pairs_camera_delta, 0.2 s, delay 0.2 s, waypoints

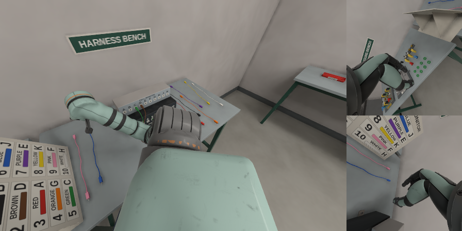R -391 17 538, -2 24 97, -100 -3 -1, 24, tips 13 14 105, 13 64 106, 5 36 62. L -536 438 -47, -22 79 58, 63 57 -53, 15, tips 13 -20 104, 13 -59 105, 5 -36 62. Base. Head -83 45. Camera 642, 3 -70 -71

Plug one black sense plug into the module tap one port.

R: position x=+93 y=-16 z=+72 rotation rx=+1.2 ry=+18.0 rz=+17.1 grip=-24 thumb thumb_x=+1 thumb_y=+13 thumb_z=-3 index index_x=+1 index_y=-15 index_z=-3 middle middle_x=+0 middle_y=+0 middle_z=-1 | L: position x=+0 y=+0 z=+0 rotation rx=+0.4 ry=+0.2 rz=-0.2 grip=+1 thumb thumb_x=+0 thumb_y=+1 thumb_z=+1 index index_x=+0 index_y=+0 index_z=+0 middle middle_x=+0 middle_y=-1 middle_z=+0 | base forward=+0 left=+0 turn_left=+0.0 | head pan=+0.1 tilt=+0.0
